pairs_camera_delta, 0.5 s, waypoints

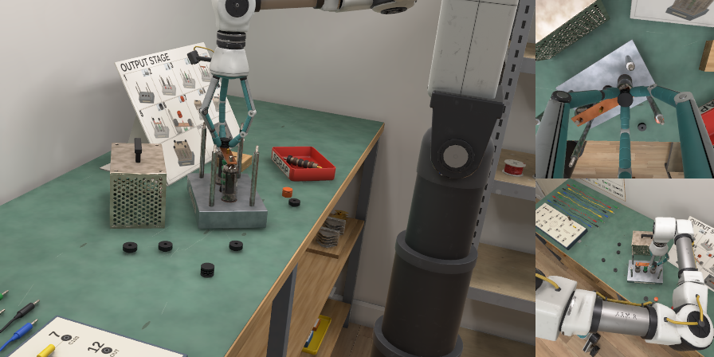R -94 -81 1363, -9 93 36, 73 -18 65, 19, tips 0 -15 199, 14 8 199, -14 9 199. Base. Camera 560, 9 -93 -36

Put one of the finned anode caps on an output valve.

position x=+1 y=-11 z=-4 rotation rx=-0.2 ry=+1.3 rz=+0.5 grip=+12 thumb thumb_x=+0 thumb_y=-8 thumb_z=+0 index index_x=+6 index_y=+4 index_z=+0 middle middle_x=-7 middle_y=+4 middle_z=+0 | base forward=+0 left=+0 turn_left=+0.0
